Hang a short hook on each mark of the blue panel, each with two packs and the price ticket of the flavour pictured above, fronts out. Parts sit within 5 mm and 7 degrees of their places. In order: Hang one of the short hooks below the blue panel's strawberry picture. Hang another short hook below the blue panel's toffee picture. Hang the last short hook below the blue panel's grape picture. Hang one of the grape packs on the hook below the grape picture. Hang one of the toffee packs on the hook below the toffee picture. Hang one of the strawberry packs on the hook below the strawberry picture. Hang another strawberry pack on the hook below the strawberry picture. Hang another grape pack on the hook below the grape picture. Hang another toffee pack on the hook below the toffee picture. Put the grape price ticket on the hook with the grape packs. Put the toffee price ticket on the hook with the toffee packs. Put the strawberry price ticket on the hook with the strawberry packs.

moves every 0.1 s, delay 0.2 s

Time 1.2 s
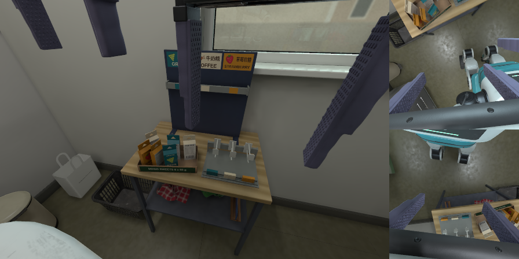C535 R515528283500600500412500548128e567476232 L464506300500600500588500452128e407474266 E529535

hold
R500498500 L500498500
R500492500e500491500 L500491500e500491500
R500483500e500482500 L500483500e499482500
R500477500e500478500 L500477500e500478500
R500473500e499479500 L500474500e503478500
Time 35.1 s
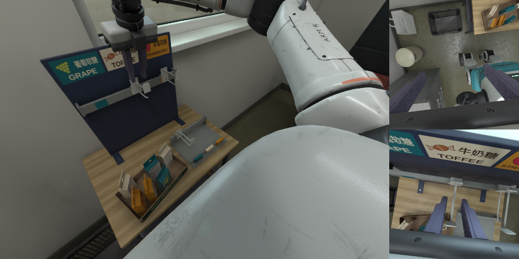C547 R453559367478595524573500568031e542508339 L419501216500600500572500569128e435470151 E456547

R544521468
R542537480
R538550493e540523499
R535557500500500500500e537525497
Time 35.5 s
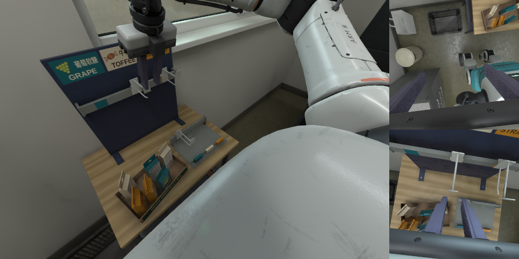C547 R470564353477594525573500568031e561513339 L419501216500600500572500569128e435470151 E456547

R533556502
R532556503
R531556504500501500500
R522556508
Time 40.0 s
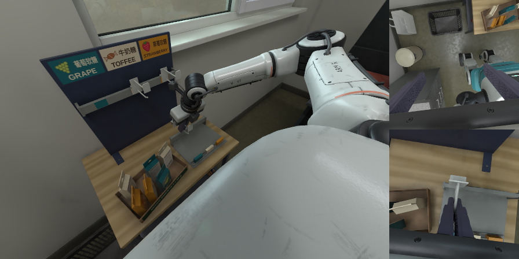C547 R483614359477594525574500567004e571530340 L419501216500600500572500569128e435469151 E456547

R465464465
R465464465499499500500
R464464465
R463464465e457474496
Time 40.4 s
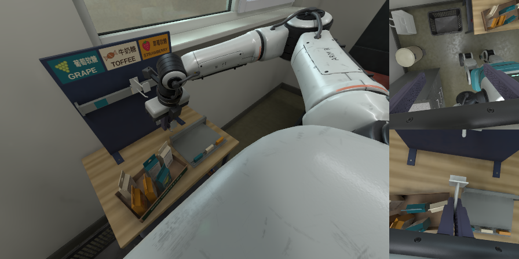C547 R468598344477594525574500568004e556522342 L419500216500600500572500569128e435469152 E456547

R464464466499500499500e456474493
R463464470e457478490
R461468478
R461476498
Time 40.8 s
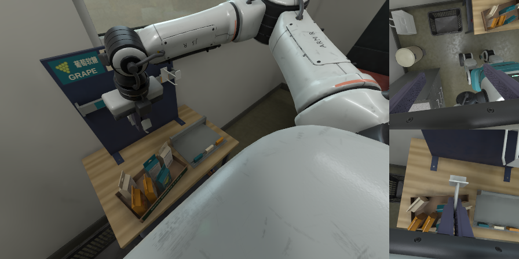C547 R452583329479595524574499568004e537512339 L419501216500600500572500569128e435470151 E456547

R463484518
R467491529
R471494531
R478496525
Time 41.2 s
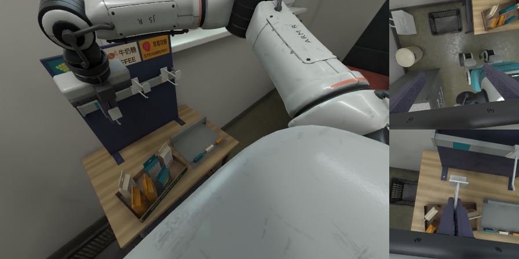C547 R436575334479595523573500568004e523510335 L419501216500600500572500569128e435469151 E456547

R485497518
R493498510
R498500504
hold
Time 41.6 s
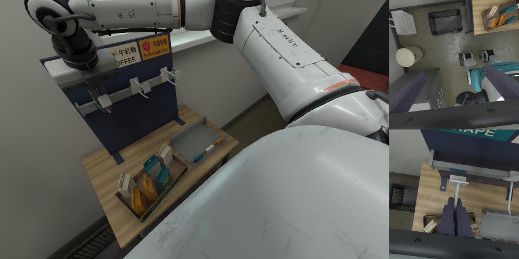C547 R429573341479595523573500568004e518511334 L419501216500600500572500569128e435470151 E456547

hold
R496500505
R491500511
R488501514
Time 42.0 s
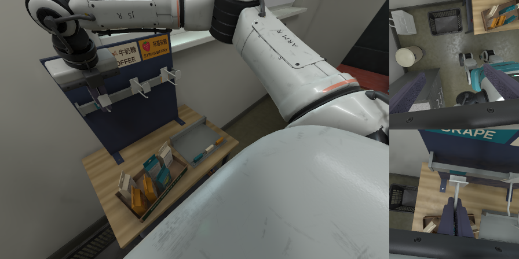C547 R428573342478595524573500568004e518512334 L419501216500600500572500569128e435470151 E456547

R487503513
R491505509501500501500
R496508504
R500510502
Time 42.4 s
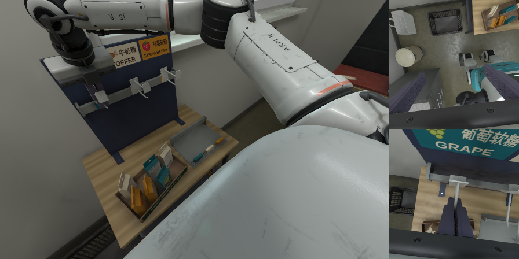C547 R424575347478595524573500568004e514514332 L419501216500600500572500569128e435470151 E456547

R500511501
R500510500
R499508499
R500505500
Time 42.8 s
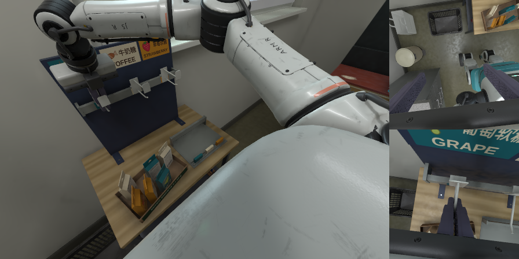C547 R423579348478595524573500568004e513516333 L419501216500600500572500569128e435470151 E456547

hold
hold
hold
R500500500500500500527
hold
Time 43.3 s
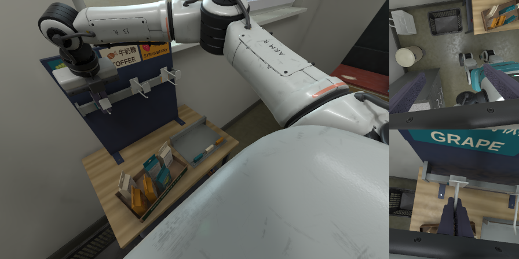C547 R423581348478594524573500568004e514516333 L419501216500600500572500569128e435470151 E456547

hold
hold
hold
hold
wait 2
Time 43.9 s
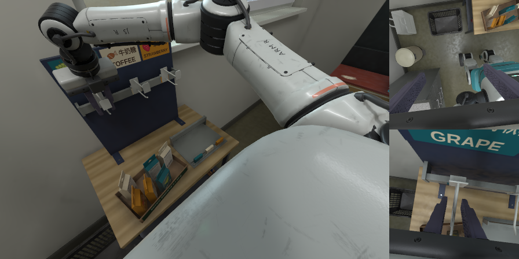C547 R423581348478594524573500568031e514516333 L419501216500600500572500569128e435470151 E456547

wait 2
R500491499
R501481499
R502468498
R503460497e501479493
R505458493
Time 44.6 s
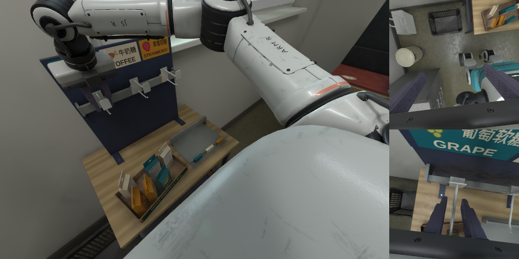C547 R424573348478594524573500568031e514513333 L419501216500600500572500569128e435470151 E456547

R511464488
R521479478
R529492469
R534503458499500499500
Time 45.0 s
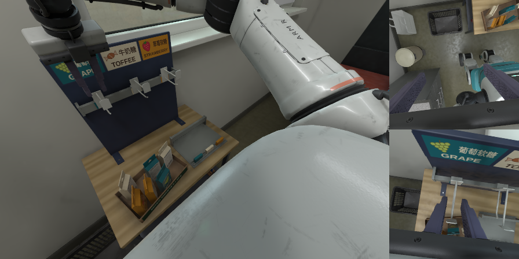C547 R429558342478594524573500568031e518505331 L419501216500600500572500569128e435469152 E456547

R534511451498500498500
R527522447497500497500
R520530446496500496500
R514534448496500496500e487502497
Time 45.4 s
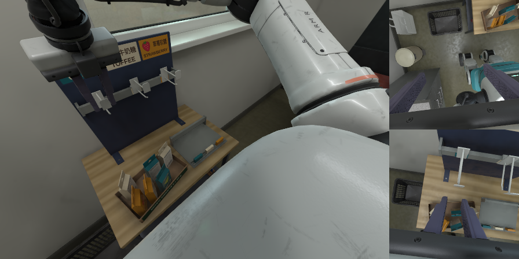C547 R442562322479595523573500568031e526503334 L419501216500600500572500569128e435469152 E456547

R511532452496500496500e483502495
R508524464496500497500e486503496
R505516478497500498500
R502508490
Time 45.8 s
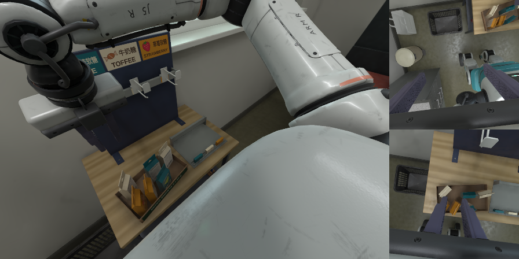C547 R448575302484597518573499568031e521504332 L419501216500600500572500569128e435470152 E456547

R501502497
hold
hold
R505505504500497500537
R513511508500492501500
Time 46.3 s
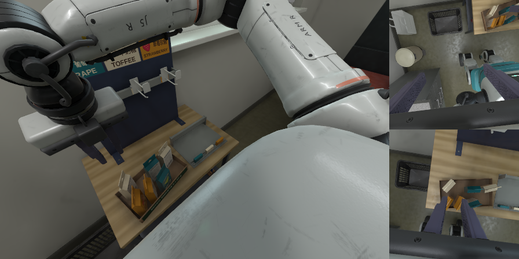C547 R448577299485597517573500568031e519504332 L419501216500600500572500569128e435470151 E456547

R525520514500485501500
R534529519501479501500
R538537520501477501500
R536543518500478501500
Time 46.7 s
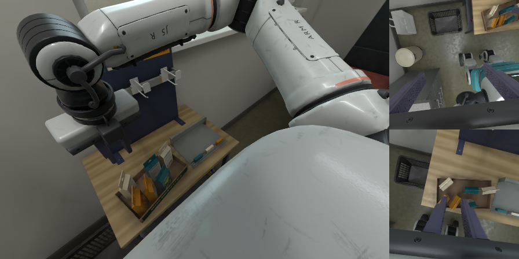C547 R456584304481597515561500579052e533511338 L419501216500600500572500569128e435470151 E456547

R525547512500484501500e535528509
R514548507501491501500e516524505
R505538502e501518503
R501525500e497512502
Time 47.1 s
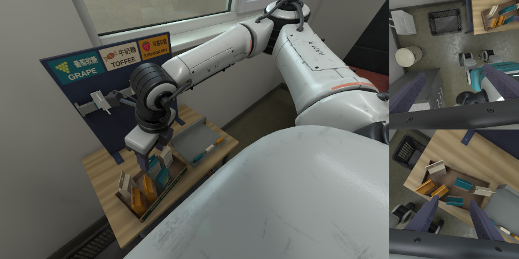C547 R469603311476597509537501593068e548524343 L419501216500600500572500569128e435470151 E456547

R500512500
R500504500
hold
hold
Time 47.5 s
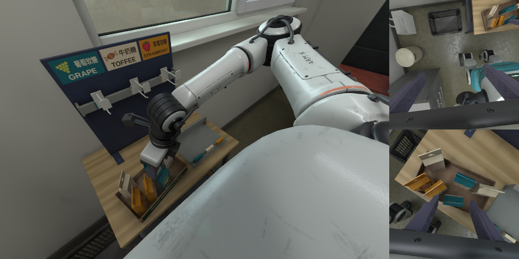C547 R470612311475596509536500593068e547527343 L419501216500600500572500569128e435470151 E456547

R500507500
R500514500499500499500
R501519500
R500522500
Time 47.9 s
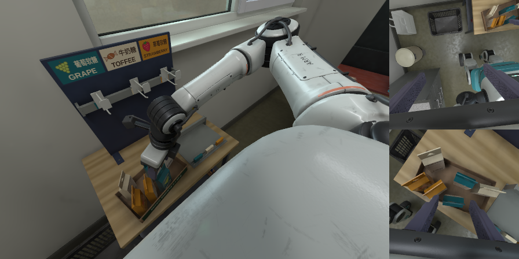C547 R470616311476597509536500593068e546529344 L419501216500600500572500569128e435470151 E456547

R500524500
R501524500
R500520500e495508500
R500516500
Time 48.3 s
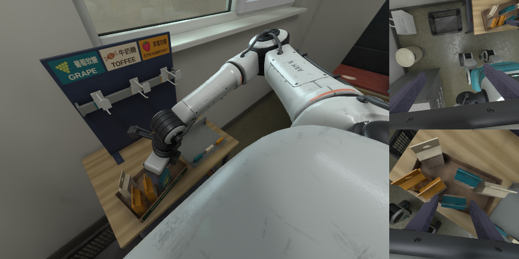C547 R470626311476597509536500593068e545534344 L419501216500600500572500569128e435470151 E456547

R500509500
hold
hold
R500499500500500500497
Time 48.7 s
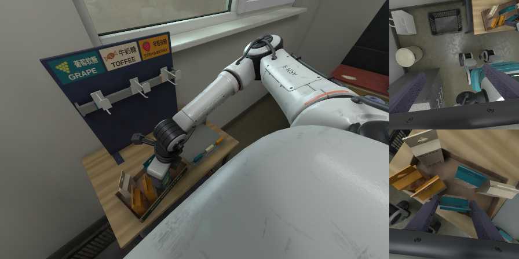C547 R470630311476597509536501593068e543536344 L419501216500600500572500569128e435470151 E456547

hold
R500500500
R500500500500500500497
hold
R500500500500500500497
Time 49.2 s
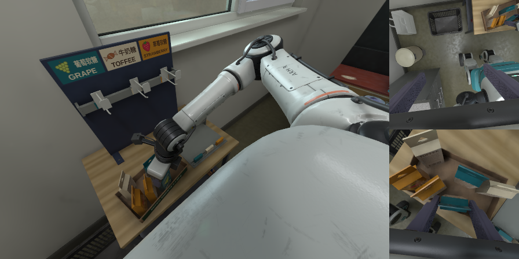C547 R470630311476597509536501593061e543536344 L419501216500600500572500569128e435469151 E456547

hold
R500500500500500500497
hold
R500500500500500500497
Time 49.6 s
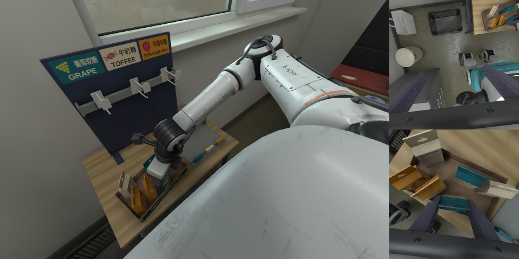C547 R470630311476597509536501593056e543536344 L419501216500600500572500569128e435470151 E456547

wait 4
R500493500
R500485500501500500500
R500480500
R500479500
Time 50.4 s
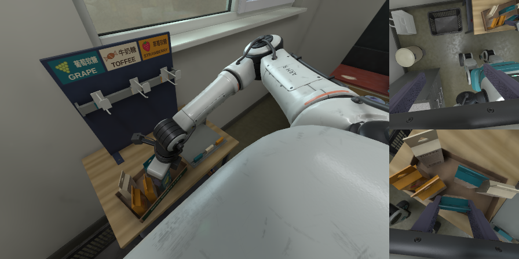C547 R470628311476597509536500593056e544534344 L419501216500600500572500569128e435469151 E456547

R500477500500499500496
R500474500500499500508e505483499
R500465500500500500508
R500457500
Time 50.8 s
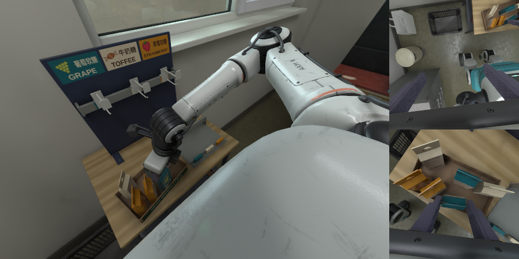C547 R470618311476597509535500594055e546529344 L419501216500600500572500569128e435469151 E456547

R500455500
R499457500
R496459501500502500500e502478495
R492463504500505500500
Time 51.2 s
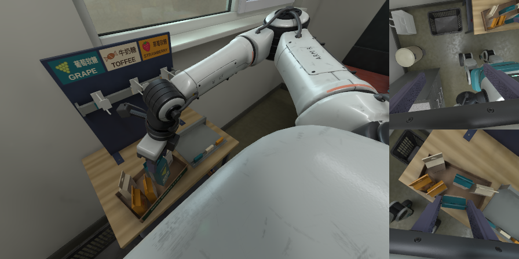C547 R470600311476597509535500594055e550520342 L419501216500600500572500569128e435470151 E456547

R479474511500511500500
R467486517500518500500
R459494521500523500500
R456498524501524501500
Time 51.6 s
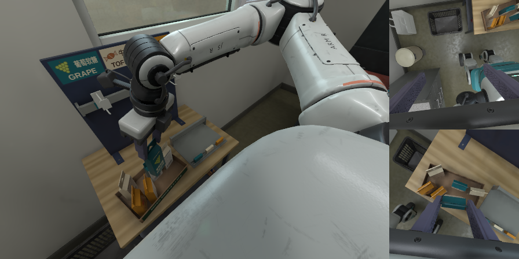C547 R463586314477597512546500589055e543513341 L419501216500600500572500569128e435470152 E456547

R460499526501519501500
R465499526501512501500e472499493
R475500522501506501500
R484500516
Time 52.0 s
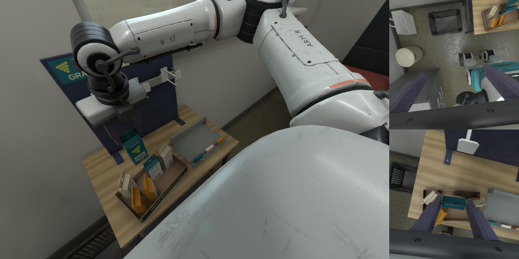C547 R446585324482597518571500570055e527513337 L419501216500600500572500569128e435469151 E456547

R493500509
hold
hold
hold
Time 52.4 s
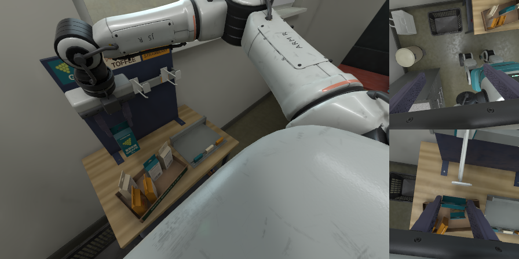C547 R440585330482597519573500568055e524513337 L419501216500600500572500569128e435470151 E456547

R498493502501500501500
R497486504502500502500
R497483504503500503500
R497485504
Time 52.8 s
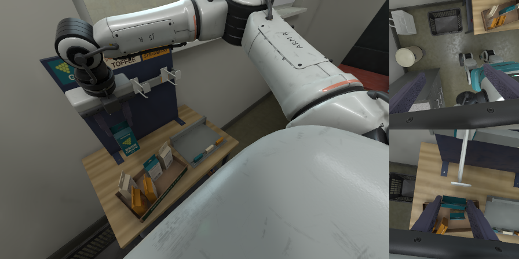C547 R439583331481596520573500568055e524512337 L419501216500600500572500569128e435470151 E456547

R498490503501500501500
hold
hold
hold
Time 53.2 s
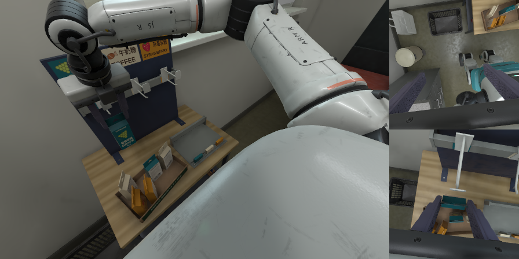C547 R438578332479595523573500568055e525510336 L419501216500600500572500569128e435470151 E456547

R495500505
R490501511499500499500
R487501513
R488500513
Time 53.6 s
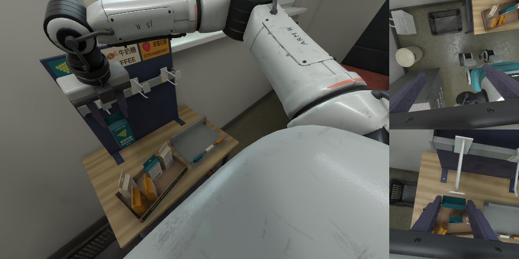C547 R436578334480595522573500568055e523511336 L419501216500600500572500569128e435470151 E456547

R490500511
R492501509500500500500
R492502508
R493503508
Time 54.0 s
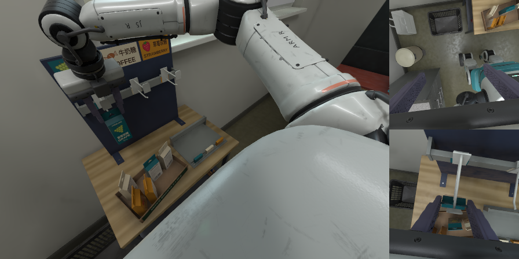C547 R432579339480596522573500568055e520513335 L419501216500600500572500569128e435470151 E456547

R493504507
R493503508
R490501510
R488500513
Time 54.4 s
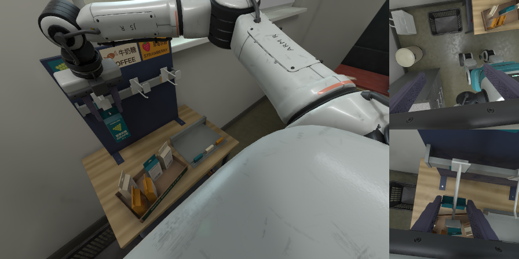C547 R429580343480596521573500568055e517514334 L419501216500600500572500569128e435470151 E456547

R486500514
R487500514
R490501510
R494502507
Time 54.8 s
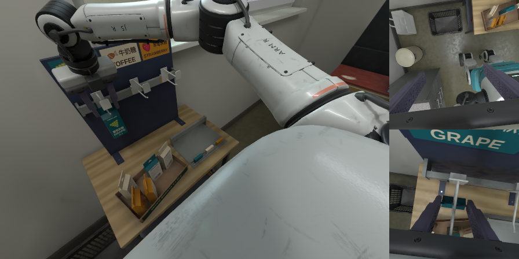C547 R423580348480596521573500568055e511516332 L419501216500600500572500569128e435470151 E456547

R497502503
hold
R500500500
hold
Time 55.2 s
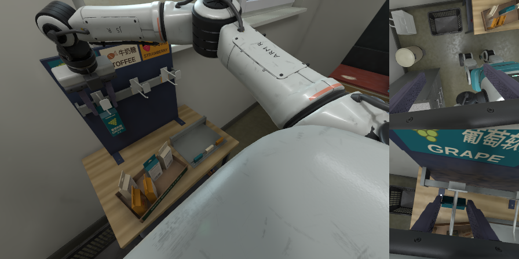C547 R421581350480596522573500568055e510517332 L419501216500600500572500569128e435470151 E456547

R500500500500500500517
hold
hold
hold
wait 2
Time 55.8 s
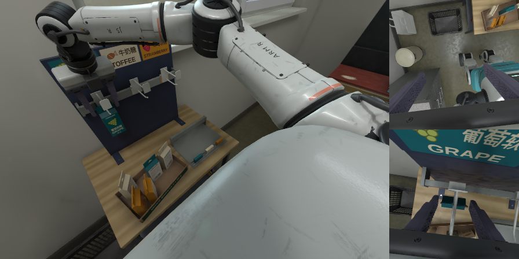C547 R421581350480596522573500568072e510517332 L419501216500600500572500569128e435470151 E456547

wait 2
R506499494
R513498486
R522496477
R529495469e527487508
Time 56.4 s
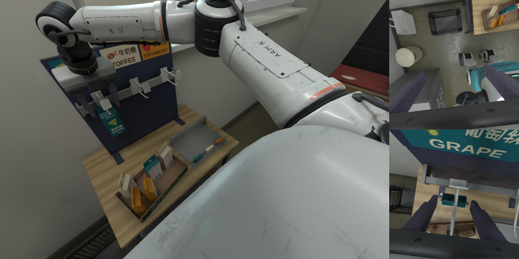C547 R424581347480596522573500568072e513516333 L419501216500600500572500569128e435470151 E456547

R533495464e527485506
R533496464499497499500
R525499467499484499500
R515502471499469498500
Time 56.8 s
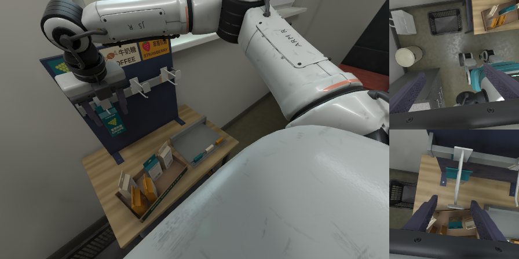C547 R437579333479595522572500569072e524511336 L419501216500600500572500569128e435470152 E456547

R506505478499458497500
R499506484498453497500
R497507487499452498500
R497507487500451498500
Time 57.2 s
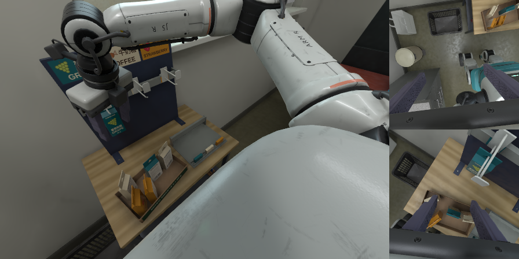C547 R441580323474596507523499597072e531515339 L419501216500600500572500569128e435469152 E456547

R498506488500451498500e492511501
R498506488500451498500
R499507488501451498500
R499507488502451499500
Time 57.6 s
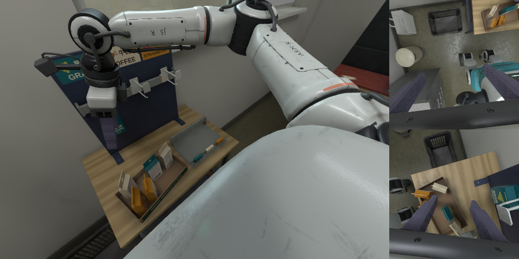C547 R440583318479597488452500588072e528521340 L419501216500600500572500569128e435470151 E456547

R500507489502452499500
R500507490502452499500
R500507490502451499500
R500506491502451500500
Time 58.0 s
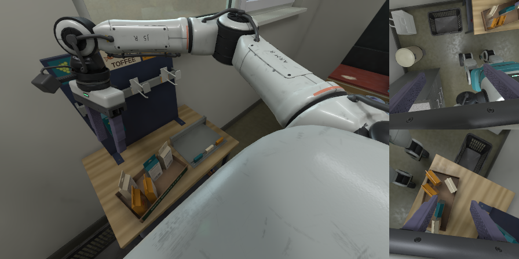C547 R440586313493598480406500533072e519525338 L419501216500600500572500569128e435470151 E456547

R499506492502451500500e479501489
R499507492502452501500
R499506492502452501500
R499506493502451501500
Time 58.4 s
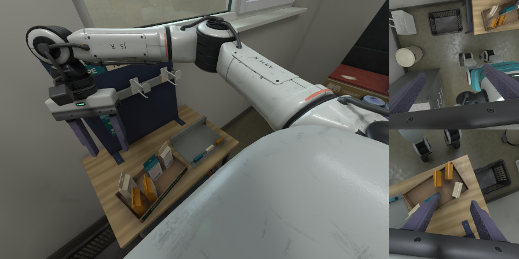C547 R440589309507598483408500461072e509527333 L419501216500600500572500569128e435470151 E456547

R498506493502451501500
R498508493501452501500
R498512493501452502500
R498518494501454502500
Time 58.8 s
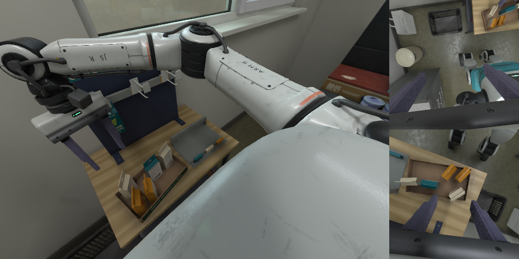C547 R439592306515599493457500410072e502528329 L419501216500600500572500569128e435470151 E456547

R497531495500465501500
R498542497500478501500
R499538499500489501500
R500525500
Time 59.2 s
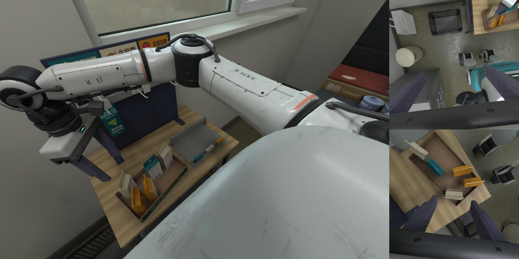C547 R438605304514599502509500400072e499534327 L419501216500600500572500569128e435470151 E456547

R500512500
hold
hold
R500506499
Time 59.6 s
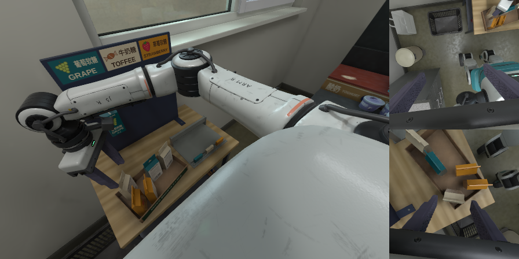C547 R438612304513599502512500401072e499538327 L419501216500600500572500569128e435470151 E456547

R500513499
R500519500499500499500
R500522500
R500524500
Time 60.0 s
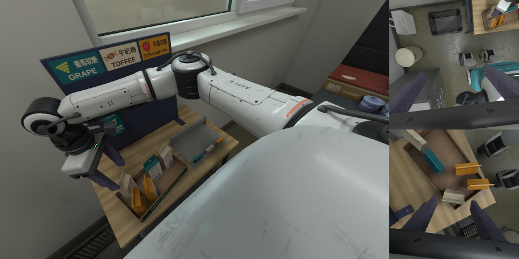C547 R438616303514599501512500401072e499540327 L419501216500600500572500569128e435470151 E456547

R500524500
R500520500
R501515500
R500508500
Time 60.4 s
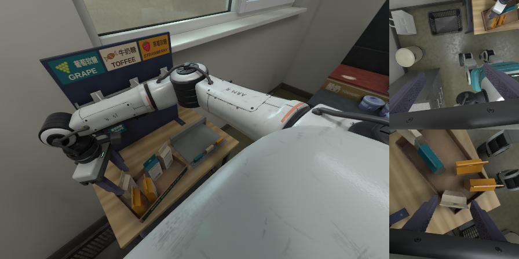C547 R438626303514599501512499401072e498546326 L419501216500600500572500569128e435470151 E456547

R500503500
hold
R500500500500500500497
R500500500500500500496
hold
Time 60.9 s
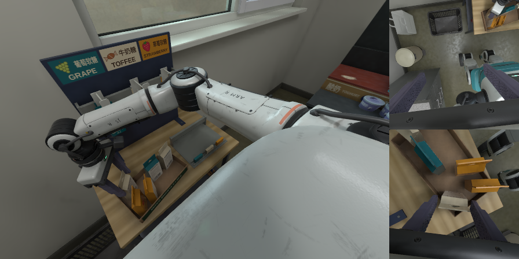C547 R438629303514599501512499401072e498547325 L419501216500600500572500569128e435470151 E456547

hold
hold
R500500500500500500497
hold
R500500500500500500497
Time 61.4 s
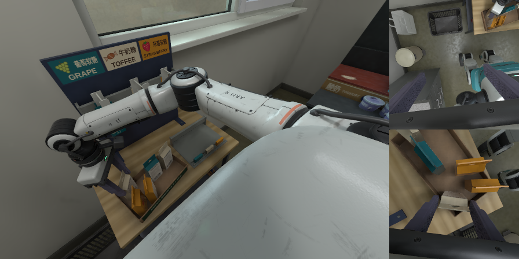C547 R438629303514599501512499401065e498547325 L419501216500600500572500569128e435470151 E456547

hold
R500500500500500500497
hold
R500500500500500500497
